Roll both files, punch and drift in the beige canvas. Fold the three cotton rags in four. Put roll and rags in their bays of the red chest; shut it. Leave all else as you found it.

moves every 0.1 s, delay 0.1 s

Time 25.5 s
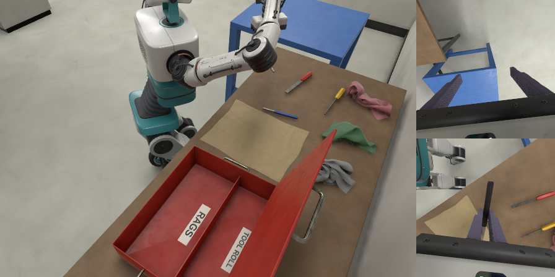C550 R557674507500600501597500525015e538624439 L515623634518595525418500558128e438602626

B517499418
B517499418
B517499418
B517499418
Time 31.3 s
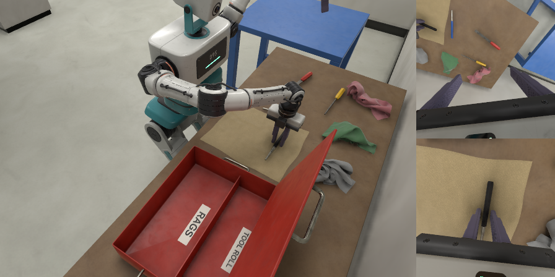C550 R571727436500600500582500443025e503644409 L606623525531595499502500600128e559602581

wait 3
R500499500500500500505
R500494500
R499487500500500500507
R499478499
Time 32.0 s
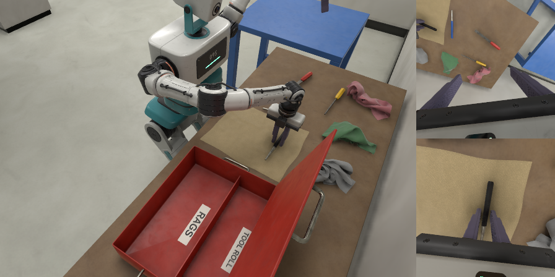C550 R571726436500600500582500443024e503644409 L606623525531595499502500600128e559602581

R498473499500500500510e496485502
R498473499
R497475499
R494480497
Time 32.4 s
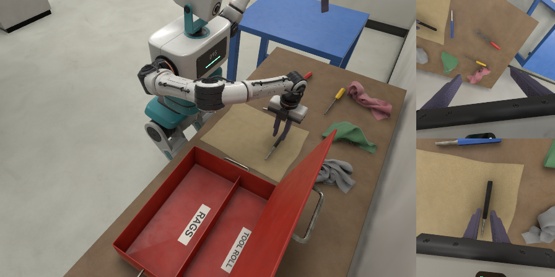C550 R570715436501600500582500443034e501639409 L606623525531595499502500600128e559602581

R489484495
R482486493
R475487490
R468488487500500501503e471489484
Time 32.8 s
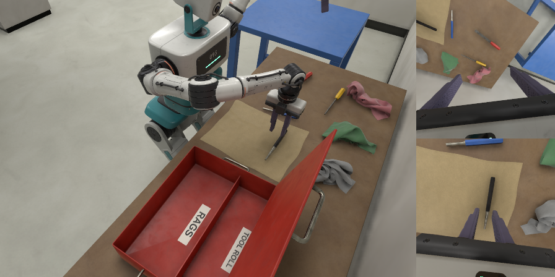C550 R566707434501600500582499443034e495635406 L606623525531595499502500600128e559602581

R463488486
R459488485
R457489483
R455490482e456498483
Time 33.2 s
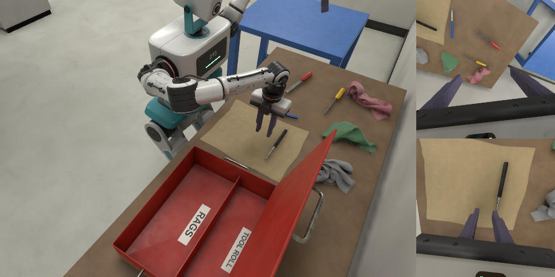C550 R550701428501600500582499443034e480631398 L606623525531595499502500600128e559602581

R455491483e455499486
R456491484e456502488
R457492484500500501500e457506490
R461493485e460507493
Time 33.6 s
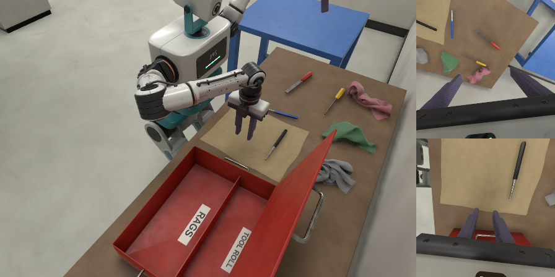C550 R530697421501600500582499443037e460631391 L606623525531595499502500600128e559602581

R465494486500500501503
R471494489
R478495492
R488497495
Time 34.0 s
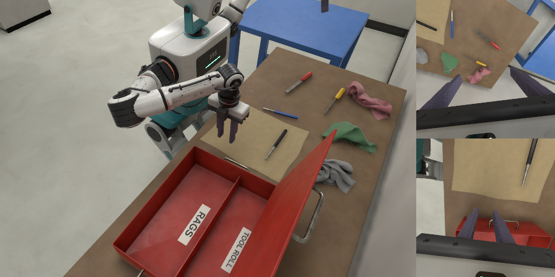C550 R514694415501600500582499443037e444635389 L606623525531595499502500600128e559602581

hold
hold
hold
hold
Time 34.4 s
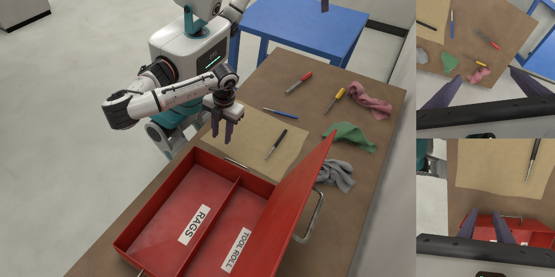C550 R511693413500600500582500443040e441636389 L606623525531595499502500600128e559602581

hold
hold
L499501499500500501500
L497503498500501502500
L496505496499501503500
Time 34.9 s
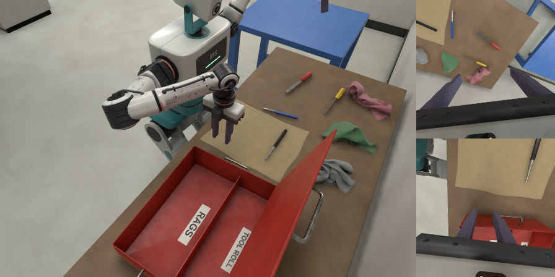C550 R511694413500600500582500443040e441636389 L606624525530595499502500600128e559602581

L494506495499501504500
L492507494498502506500
L490509493498502507500e502501499
L488511492498502509500e502501498
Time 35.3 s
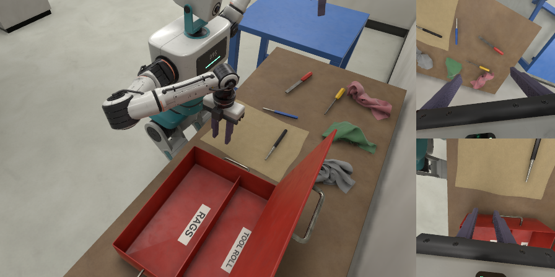C550 R511694413500600500582500443040e441636389 L603626522523597496504503600128e560603580

L485511490498503510500e504502498
L483511489497503511500e506503498
L481511489497503513500e506503498
L479511488497504514500e507503497
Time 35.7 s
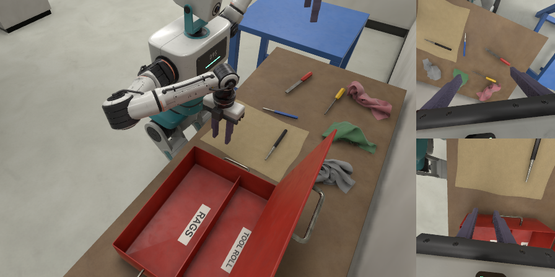C550 R511694413500600500582500443040e441636389 L596631518507599492508507599128e562604580

L477511488497504515500e508504497
L474509488496504517500e508505497
L472506488496504519500e508506497
L471504488496504520500e509506497
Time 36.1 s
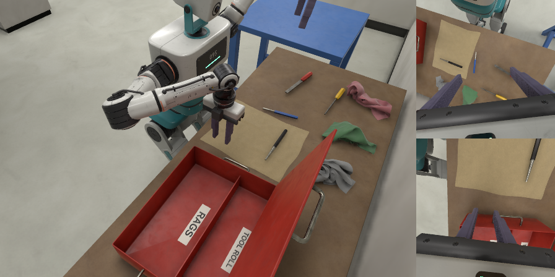C550 R511694413500600500582500443040e441636389 L585636512482598488511514598128e565606579

R500500500 L470501489496504520500e510507497
L469497490496504522500e510507497
L468493490496504523500e510507497
L469489491496504524500e510508497
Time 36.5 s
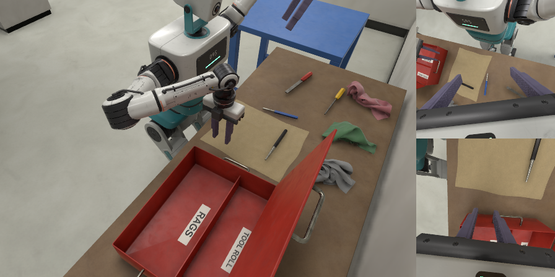C550 R511694413500600500582500443040e441636389 L571635508451586484511524597128e569608577

L471485492496504526500e510509497
L474479494496503527500e510510497
L477474495495503527500e511511498
L480470497495504528500e511511497
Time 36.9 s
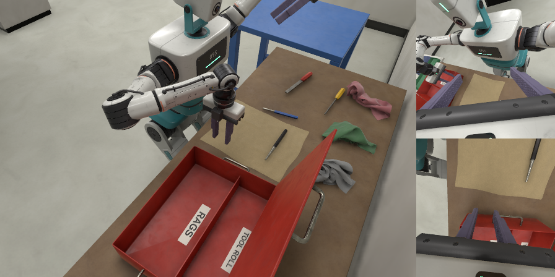C550 R511694413500600500582500443040e441636389 L559628504422560483505533594128e573612576

L486466499495504530500e511511497
L493462500496504531500e511512497
L500458502495504531500e511512497
L508457503495503532500e511513498
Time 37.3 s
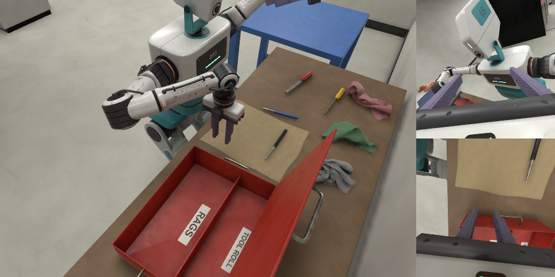C550 R511694413500600500582500443040e441636389 L554612504403518486494539592128e578617574

L516457505495503532500e511514498
L525457507494504533500e510514498
L535459510494504534500e510514498
L544463511494503534500e510515499
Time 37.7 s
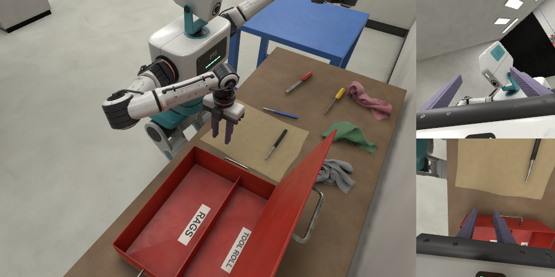C550 R511694413500600500582500443040e441636389 L562593507405469492479540589128e582622573

L549468500503502534500e511519502
L551475482519504534500e512525508
L555481471529509536500e511529513
L561488470531513538500e510530514
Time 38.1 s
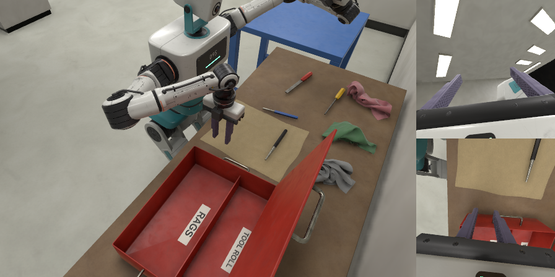C550 R511694413500600500582500443040e441636389 L581581505428432489468519593128e587631574

L565496472529517540500e507530516
L567505475527520542500e505529517
L567514478524522543500e502527519
L566522481521524544500e500527520
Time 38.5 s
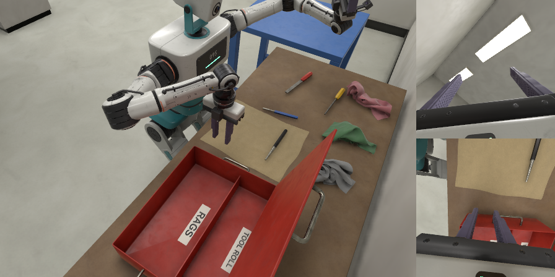C550 R511694413500600500582500443040e441636389 L610579493471410467499465594128e591644580

L562531484518525545500e498527521
L557539487516525546500e496524521
L550545489513525547500e494521521
L542551492510525548500e492520522
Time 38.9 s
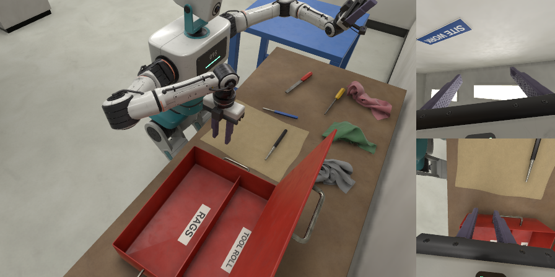C550 R511694413500600500582500443040e441636389 L640594485519421442566466567128e590655588

L533555495508523548500e491517521
L524558498506521548500e489515522
L514559500505519548500e489512521
L506559502505517547500e489509520
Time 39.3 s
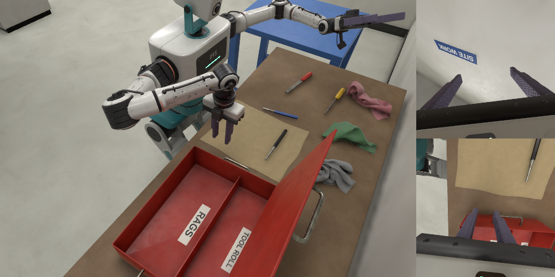C550 R511694413500600500582500443040e441636389 L653619483543452423590522537128e586663597

L507558498505514545500e493506511
L517556488506509543500e504503495
Re500500499 L522553481506506541500e512502482
L520552482506504540500e513501479
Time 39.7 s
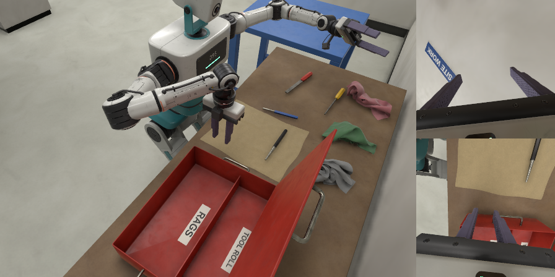C550 R511693414500600500582500443040e441637389 L658644480548491413561574526128e584666601

L514553487506501539500e512499479
L508550491507499538500e511501478
L503549493508498537500e511499478
L499555493513498532500e511494476
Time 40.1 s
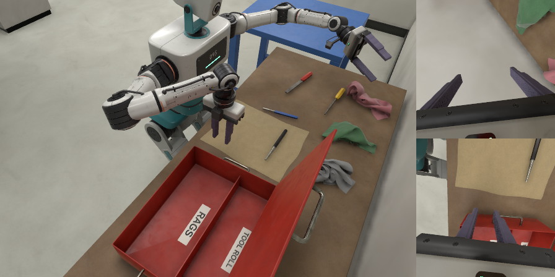C550 R511694413500600500582500443040e441637389 L664667475541527413509594533128e589667592

Re500500500 L496556495517498527500e510490473
L493552500519497524500e509488472
Re499498501 L491544507519496521500e507486475
L490536512519495519500e506485475
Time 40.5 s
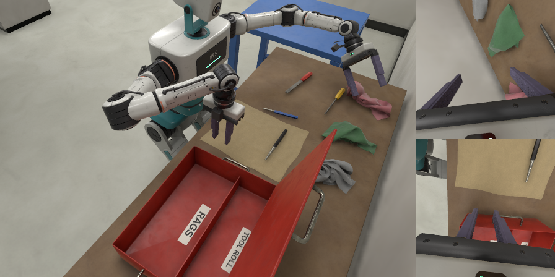C550 R511694413500600500582500443040e441637389 L661690474526562426471578555128e594663580

L490529515519494517500e504485476
L490523518518493515500e504486477
L491515521518493513500e501483479
L493510524518493511500e500483479
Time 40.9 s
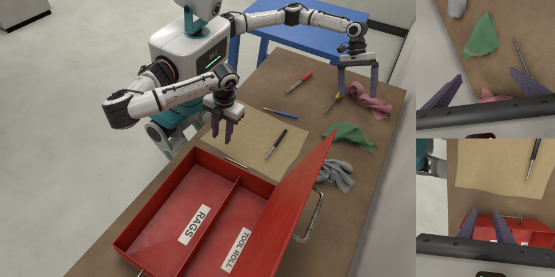C550 R511694413500600500582500443040e441636389 L657701480515582445450554568128e596657570

L494504525517493509500e499484481
L495499525516493507500e498483482
L495495524515493506500
L495492523513493505500
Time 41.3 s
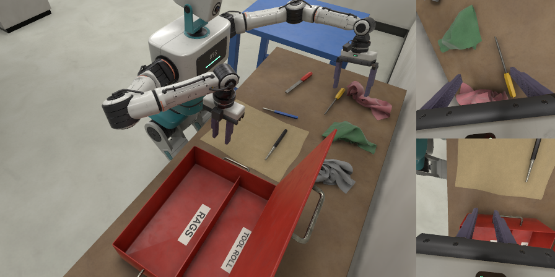C550 R511694413500600500582500443040e441636389 L654703492506596472435525572128e595649562

L496490521512493504500
L496489519510494503500e496486490
L496489517509494502500
L497489515508494502500
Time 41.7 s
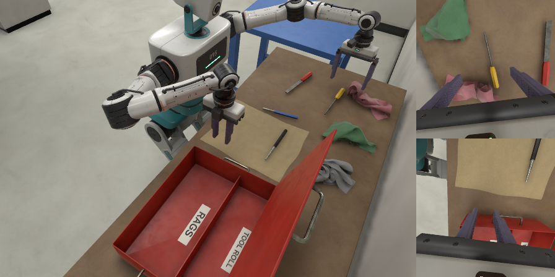C550 R511694413500600500582500443040e441636389 L652699502502599489427509567128e594644556

L497490512507495502500
L497492510505497501500
L498494507504498500500
L499496505503498500500
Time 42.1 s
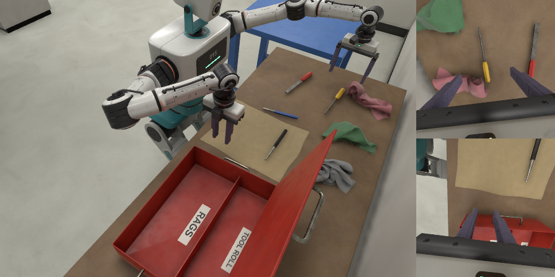C550 R511694413500600500582500443040e441636389 L651695507500600498422501563128e593641554

hold
L500499501
hold
L500500500
hold
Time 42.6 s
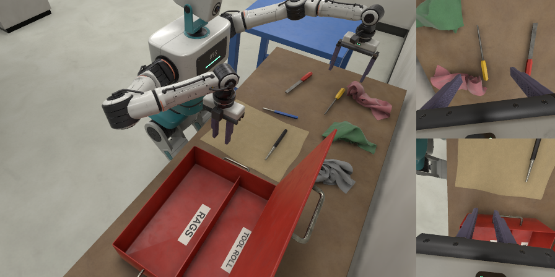C550 R511694413500600500582500443040e441636389 L651694508500600500421500562128e593640553

L500504500500500501480
L501511500
L503518499500500500460e501504502
L504523500500500500460
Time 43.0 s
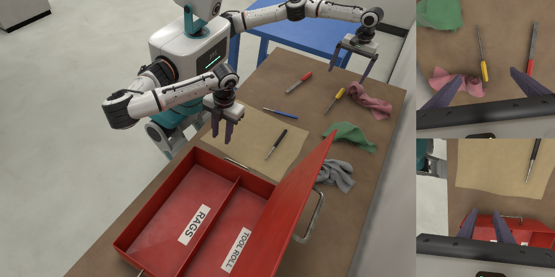C550 R511694413500600500582500443040e441636389 L651697507500600500421500562126e593641553

L503525500500500500460
L503527500500500500473
L504527499499500500471
L503525499
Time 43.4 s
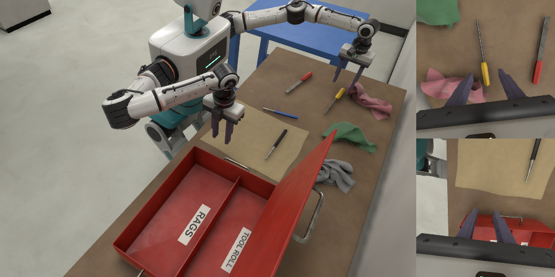C550 R511694413500600500582500443040e441636389 L653708507500600500421499562056e594645554

L502523500
L502523500
L501522500
L501522500
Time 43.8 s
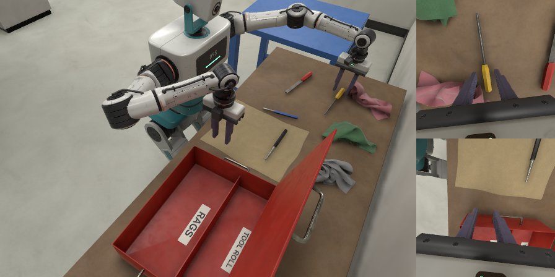C550 R511694413500600500582500443040e441636389 L654719507499600500421500562046e596651555

L501519499500500499497
L500514500e501501500
L500508500e500499500
L500503500
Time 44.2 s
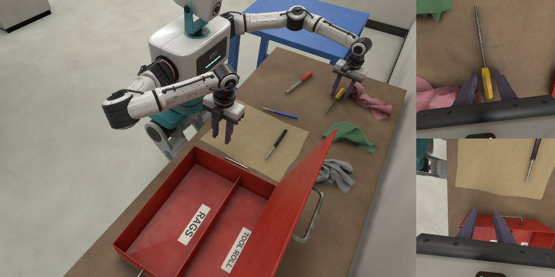C550 R511694413500600500582500443040e441636389 L654726507500600500421500562046e596654555

hold
hold
L500500500500500500487
hold
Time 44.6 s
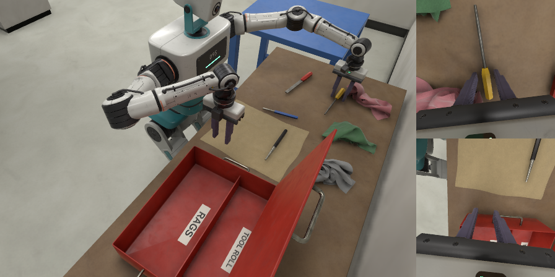C550 R511694413500600500582500443040e441636389 L654727507500600500421500562033e596654555

hold
hold
L500500500500500500470
hold
hold
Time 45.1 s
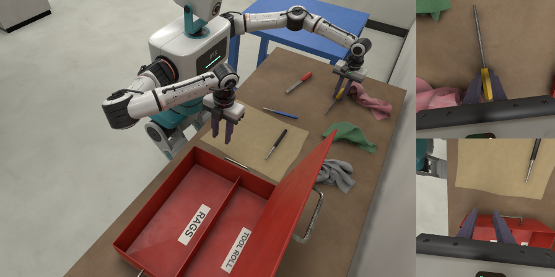C550 R511694413500600500582500443040e441636389 L654727507500600500421500562022e596654555

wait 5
L499489500500503501500
L498477500500507501500
L498470499500509500500
L498470500500509500500
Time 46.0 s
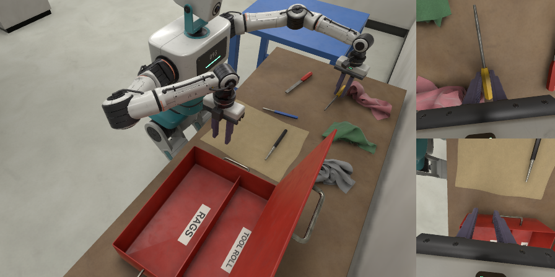C550 R511694413500600500582500443040e441636389 L653720507500600500426500567022e596652555

L498474500500508500500
L497481500500509500500
L495488498500512500500
L494494497500516500500
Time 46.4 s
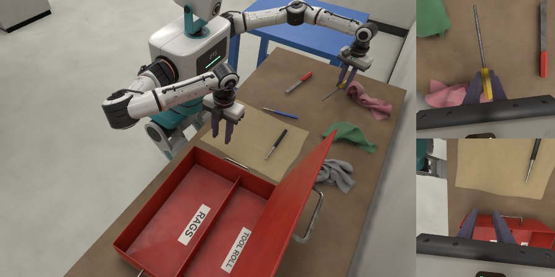C550 R511694413500600500582500443040e441636389 L652710507500600499436500577022e595648555

L492497496501518500500
L489497495501518500500
L486497492500517500500e499494504
L485497490500517501500e497495504
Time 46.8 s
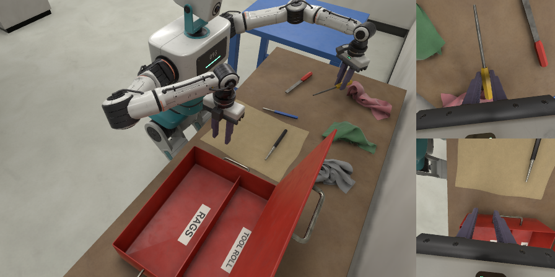C550 R511694413500600500582500443040e441636389 L648709505500600500459500591022e595647557

L482498489500518501500e499496503
L480498487500518500500
L478498485500517500500
L477498484500518501500
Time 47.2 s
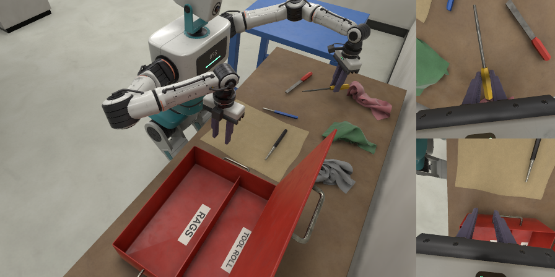C550 R511694413500600500582500443040e441636389 L640708500500600500486500599022e594644559

L476498482500518501500
L474498481500518500500
L472498481500518500500
L472498480499517501500e498494494
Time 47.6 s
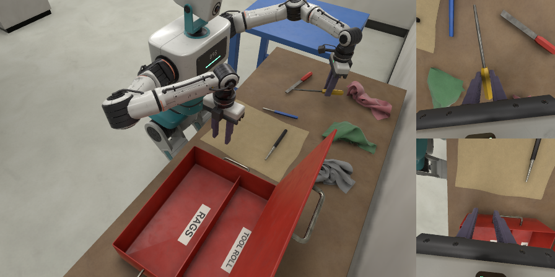C550 R511694413500600500582500443040e441636389 L629707492500600501514499599022e594644558

L471498479500517501500
L471498478500518500500
L470499477500518500500
L469499477500518501500
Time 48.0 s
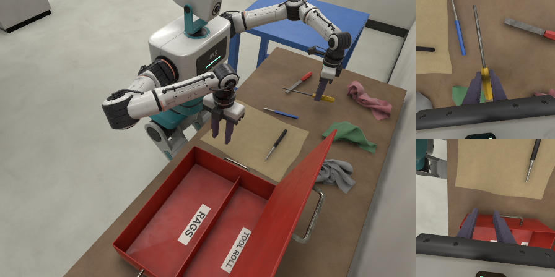C550 R511694413500600500582500443040e441636389 L616706482500600500540499592022e593642554

L469499477500518501500
L469499476500517500500e496495483
L469498476499517500500e495494481
L470498476499518500500
